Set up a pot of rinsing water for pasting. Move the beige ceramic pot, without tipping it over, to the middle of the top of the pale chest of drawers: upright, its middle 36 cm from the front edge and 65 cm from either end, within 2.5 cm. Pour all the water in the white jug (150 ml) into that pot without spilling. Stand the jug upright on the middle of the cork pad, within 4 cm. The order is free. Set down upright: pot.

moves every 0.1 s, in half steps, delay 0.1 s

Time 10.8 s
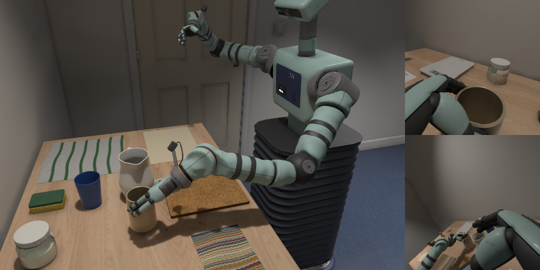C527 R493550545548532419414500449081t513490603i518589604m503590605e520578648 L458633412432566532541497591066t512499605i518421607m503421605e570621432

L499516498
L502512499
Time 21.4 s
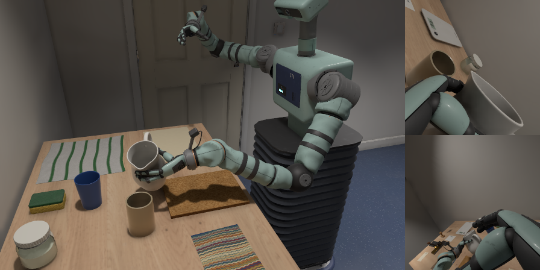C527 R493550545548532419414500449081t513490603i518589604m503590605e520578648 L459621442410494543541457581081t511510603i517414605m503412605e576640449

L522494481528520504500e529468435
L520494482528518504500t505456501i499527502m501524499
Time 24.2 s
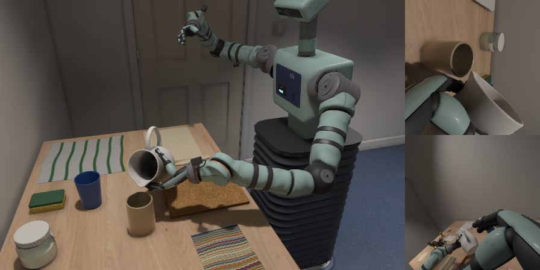C527 R493550545548532419414500449081t513490603i518589604m503590605e520578648 L462618431416466543549418530081t512510603i517414605m503412605e583627429

hold
hold
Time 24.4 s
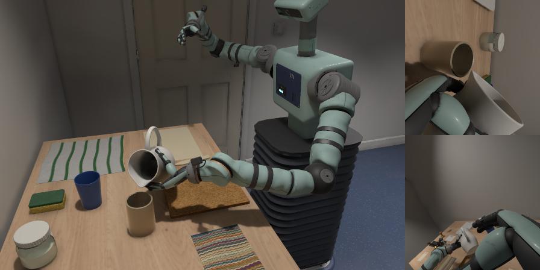C527 R493550545548532419414500449081t513490603i518589604m503590605e520578648 L462618431416466543549418530081t512510603i517414605m503412605e583627429

L502494501504500501500
L502494499506500500500
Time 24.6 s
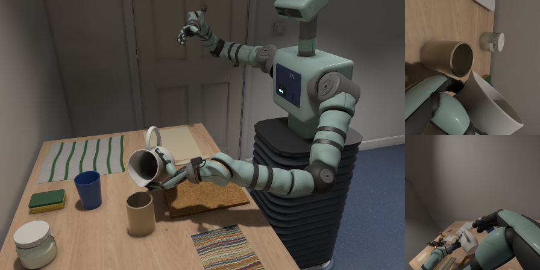C527 R493550545548532419414500449081t513490603i518589604m503590605e520578648 L462618431416466543549418530081t512510603i517414605m503412605e583627429

L501494498510500499500
L501494496514498498500
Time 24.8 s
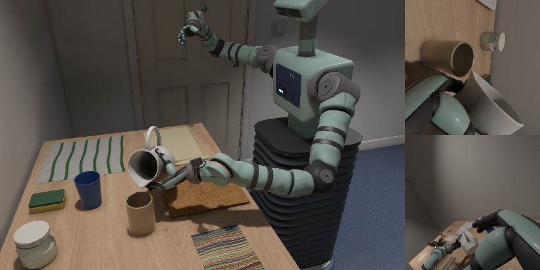C527 R493550545548532419414500449081t513490603i518589604m503590605e520578648 L462618430416465542549417528081t512510603i517414605m503412605e583627429

L500494494518496499500
L500492494520496498500
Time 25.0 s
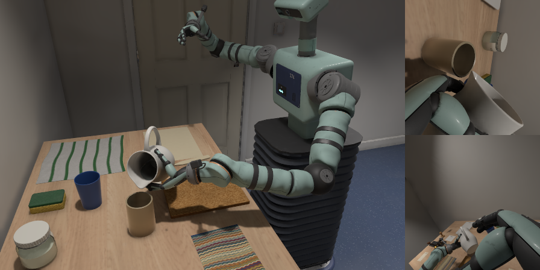C527 R493550545548532419414500449081t513490603i518589604m503590605e520578648 L462618429416463539548416524081t512510603i518414605m503412605e583627429

L501492496518498499500t503458502m501526499
L501492496514498498500
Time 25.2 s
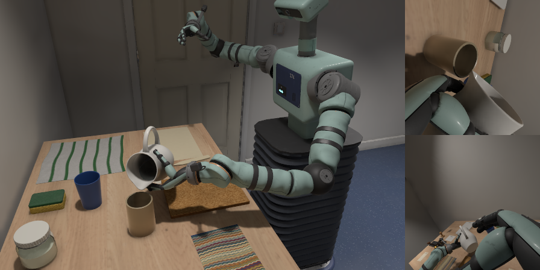C527 R493550545548532419414500449081t513490603i518589604m503590605e520578648 L462618429415461536547414519081t512510603i518414605m503412605e582627430

L501492498512498499500
L501492498510500499500
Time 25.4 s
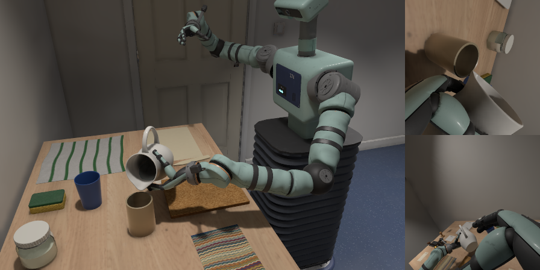C527 R493550545548532419414500449081t513490603i518589604m503590605e520578648 L462617428415460533547413514081t512510603i518414605m503412605e582627430

L501494498510500497500
L501492498508500498500
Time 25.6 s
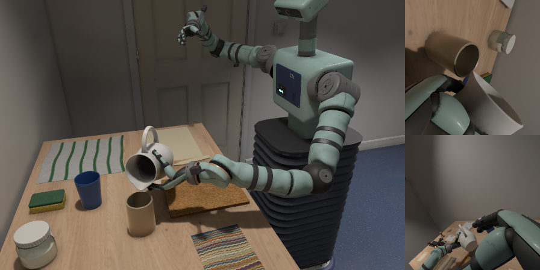C527 R493550545548532419414500449081t513490603i518589604m503590605e520578648 L462617427415459532546412512081t512510603i518414605m503412605e582627430

L502492499508500498500
L502492499508500498500
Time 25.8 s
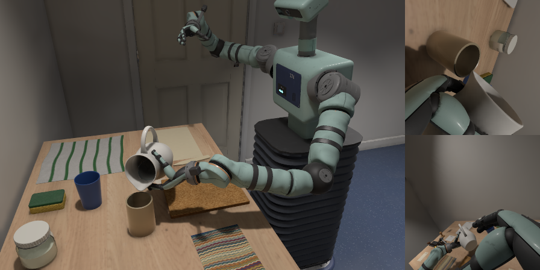C527 R493550545548532419414500449081t513490603i518589604m503590605e520578648 L461617427414459531545411509081t512510603i518414605m503412605e582627429

L502492499508500498500
L501492498508500500500
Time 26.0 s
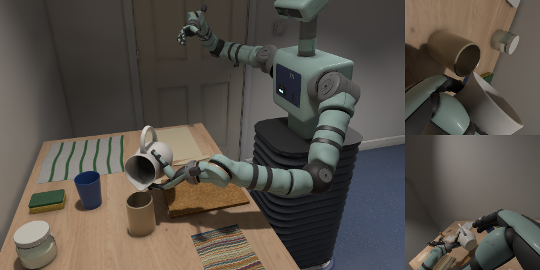C527 R493550545548532419414500449081t513490603i518589604m503590605e520578648 L461616427414459530545411507081t512510603i518414605m503412605e581626429

L501494498508500500500
L502494499508500498500
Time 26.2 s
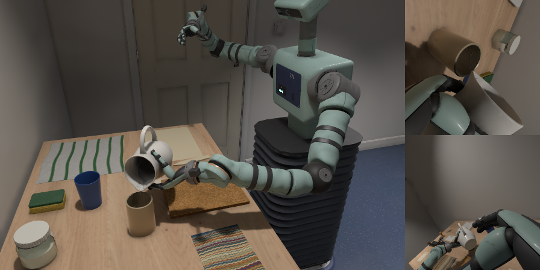C527 R493550545548532419414500449081t513490603i518589604m503590605e520578648 L461616426414458529545411504081t512510603i518414605m503412605e581626429

L502492499508500498500
L502492499508500498500
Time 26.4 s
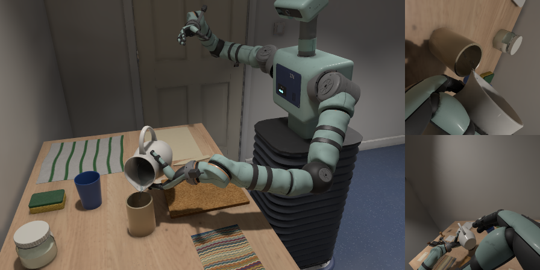C527 R493550545548532419414500449081t513490603i518589604m503590605e520578648 L461616426413458527544410502081t512510603i518414605m503412605e581626429

L501492498508500498500
L501492498508500500500
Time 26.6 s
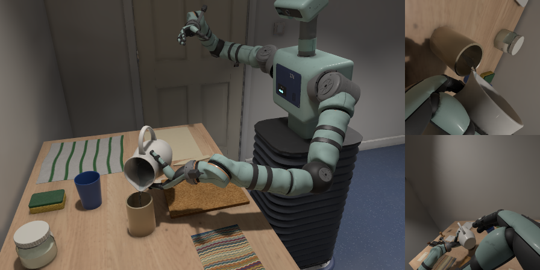C527 R493550545548532419414500449081t513490603i518589604m503590605e520578648 L461616426413458527543410500081t512510603i518414605m503412605e581626429

L501492498508500500500
L501494498508500498500
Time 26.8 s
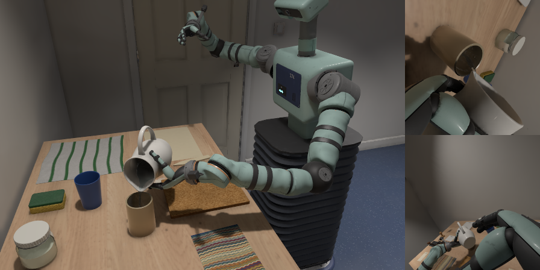C527 R493550545548532419414500449081t513490603i518589604m503590605e520578648 L461616425413458525543410497081t512510603i518414605m503412605e581625429

L501492498508500498500
L502492499508500498500
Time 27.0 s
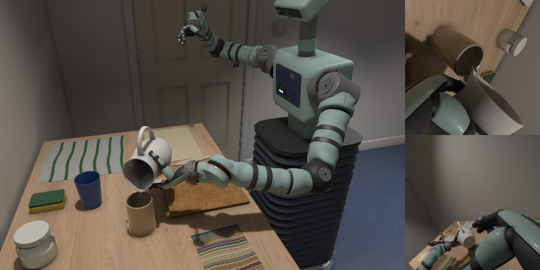C527 R493550545548532419414500449081t513490603i518589604m503590605e520578648 L461615425412458524542409494081t512510603i518414605m503412605e580625429

L502492499508500498500t504459502i499525502m501527499
L502494499508500498500
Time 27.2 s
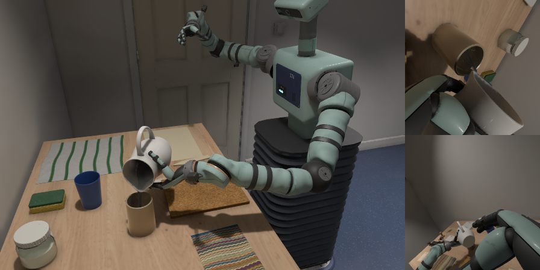C527 R493550545548532419414500449081t513490603i518589604m503590605e520578648 L461615424412458523541409492081t512510603i518414605m503412605e580625429

L501494498510500499500
L501492498510500499500
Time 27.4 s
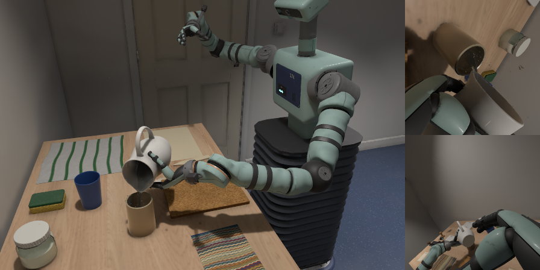C527 R493550545548532419414500449081t513490603i518589604m503590605e520578648 L461615424412458522540409489081t513510603i518414605m503412605e580625428

L501492496510498497500
L501492496512498497500
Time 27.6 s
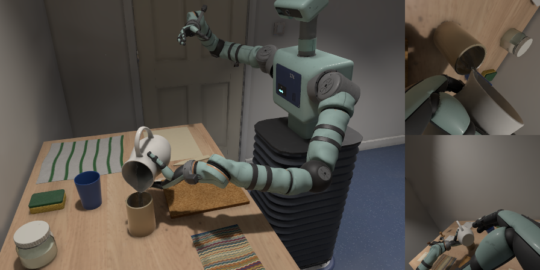C527 R493550545548532419414500449081t513490603i518589604m503590605e520578648 L461615423412458520540409486081t514510603i518414605m503412605e580624429

L501492496512500499500
L501492496512502499500t501460502
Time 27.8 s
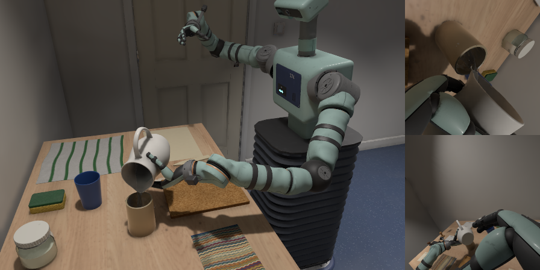C527 R493550545548532419414500449081t513490603i518589604m503590605e520578648 L460614423411458518539410482081t514510603i518414605m503412605e580624428

L501492496513500496500
L501492496513500496500
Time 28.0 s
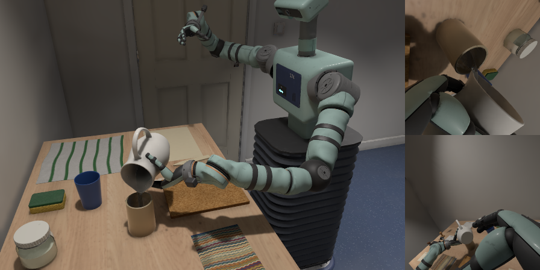C527 R493550545548532419414500449081t513490603i518589604m503590605e520578648 L460614422411458517538410478081t514510603i518415605m503412605e579624428

L501492496512500497500
L501492496512500497500
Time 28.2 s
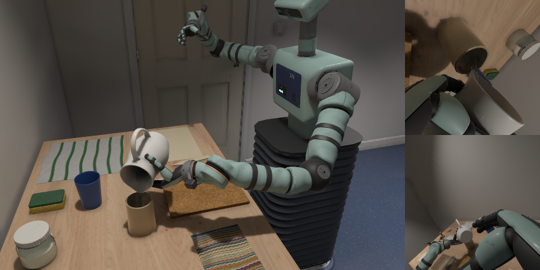C527 R493550545548532419414500449081t513490603i518589604m503590605e520578648 L460614421410459515537411474081t514510603i518415605m503412605e579623428

L503492495516500497500
L502492493518500497500
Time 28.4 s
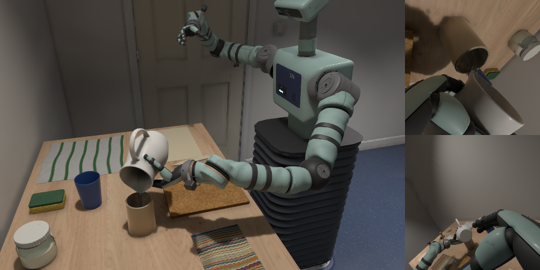C527 R493550545548532419414500449081t513490603i518589604m503590605e520578648 L460613420410459513536412470081t514510603i518415605m503413605e578622428

L499492490522500496500
L499492490524500495500
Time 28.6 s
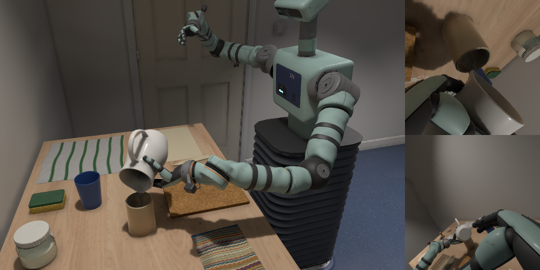C527 R493550545548532419414500449081t513490603i518589604m503590605e520578648 L460613419409460510535414463081t514510603i518415605m503413605e578622428

L499494490523500493500
L499492488523500493500t500460502
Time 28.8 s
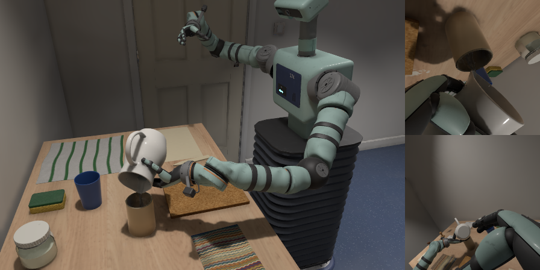C527 R493550545548532419414500449081t513490603i518589604m503590605e520578648 L459613418409460507533416457081t514510603i518415605m503413605e577621428

L499492488524500495500t501454501i499529502m500521499
L502492491520500496500
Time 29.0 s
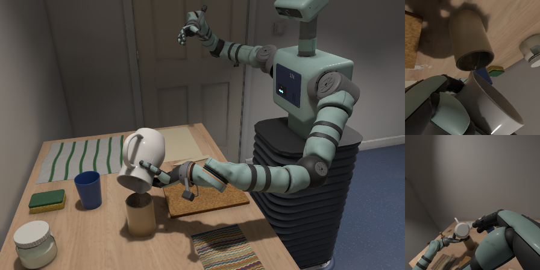C527 R493550545548532419414500449081t513490603i518589604m503590605e520578648 L459613416407463503531420448081t514510603i518415605m503413605e576620428

L503494495513500496500
L501496498508500498500
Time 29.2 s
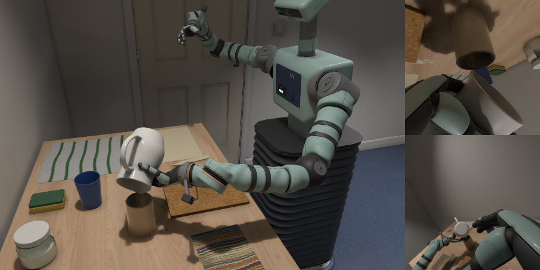C527 R493550545548532419414500449081t513490603i518589604m503590605e520578648 L459612415407464500530424443081t514509604i518414605m503412605e575620428

hold
L502494501
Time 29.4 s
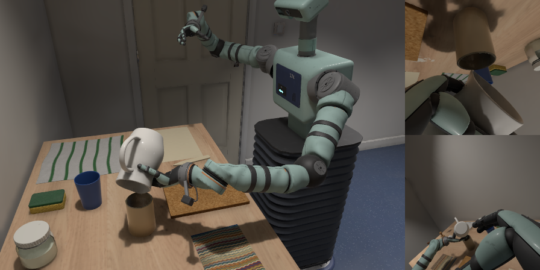C527 R493550545548532419414500449081t513490603i518589604m503590605e520578648 L459612415407465500529425441081t514509604i518414605m503412605e575619428

hold
hold
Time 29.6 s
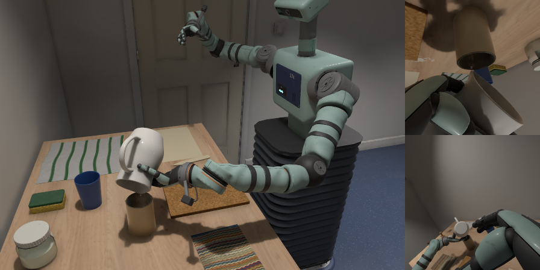C527 R493550545548532419414500449081t513490603i518589604m503590605e520578648 L459612415407464499529425441081t514509604i518414605m503412605e575619428

hold
hold
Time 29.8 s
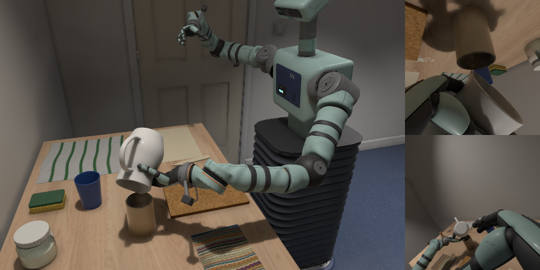C527 R493550545548532419414500449081t513490603i518589604m503590605e520578648 L459612415407464499529425441081t514509604i518414605m503412605e575619428

hold
hold
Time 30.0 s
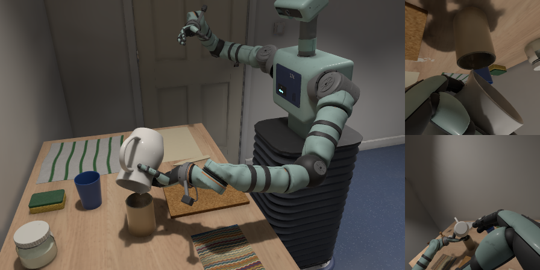C527 R493550545548532419414500449081t513490603i518589604m503590605e520578648 L459612415407464500529425441081t514509604i518414605m503412605e575619428

hold
hold
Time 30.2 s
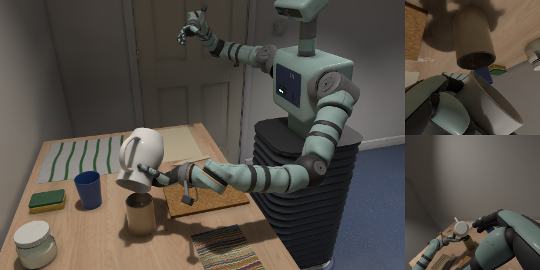C527 R493550545548532419414500449081t513490603i518589604m503590605e520578648 L459612415407464500529425441081t514509604i518414605m503412605e575619428

hold
L503496503496500501500
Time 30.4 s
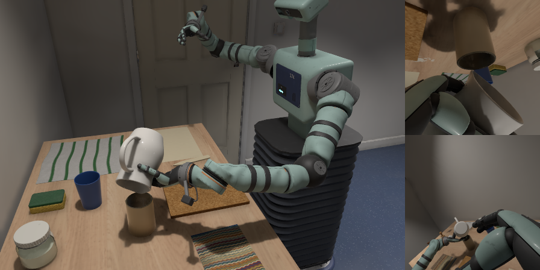C527 R493550545548532419414500449081t513490603i518589604m503590605e520578648 L459612415407464500529425441081t514509604i518414605m503412605e575619428

L504496505492500502500
L505498509485500504500
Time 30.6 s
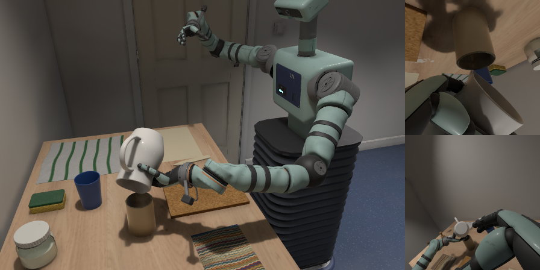C527 R493550545548532419414500449081t513490603i518589604m503590605e520578648 L459612415407464500529423443081t514509604i518414605m503412605e575619428

L506500513477500507500
L505500517469500509500
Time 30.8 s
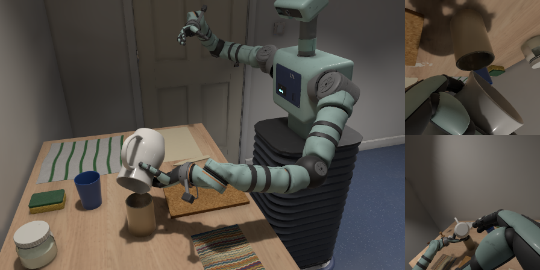C527 R493550545548532419414500449081t513490603i518589604m503590605e520578648 L459613416407462503531420448081t514509604i518414605m503412605e575620428

L506500521465500510500
L508500521465500508500
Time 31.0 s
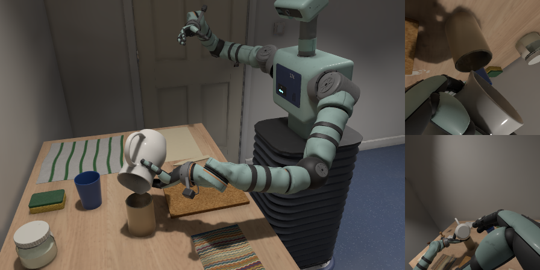C527 R493550545548532419414500449081t513490603i518589604m503590605e520578648 L459613418409460508534415459081t514509604i518414605m503412605e577621428

L508500521465500508500
L508500519465500510500
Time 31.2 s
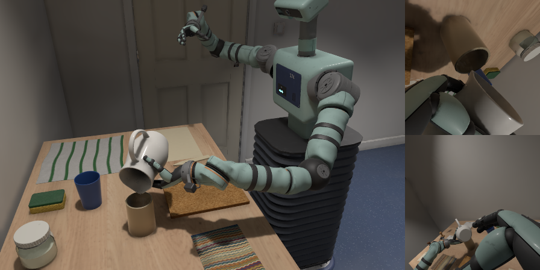C527 R493550545548532419414500449081t513490603i518589604m503590605e520578648 L460614420410458514537411471081t513509604i518414605m503412605e578622428

L508500519465500510500
L506498519465500508500
